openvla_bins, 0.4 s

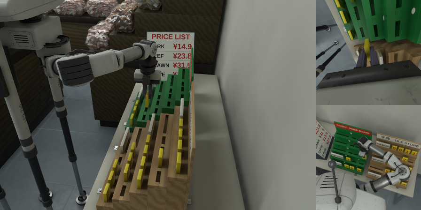R -47 -43 1110, -2 85 53, 99 8 -9, 11. Base. Camera 783, 3 -84 -54

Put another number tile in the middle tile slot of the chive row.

120 116 198 128 128 128 0 128 128 128
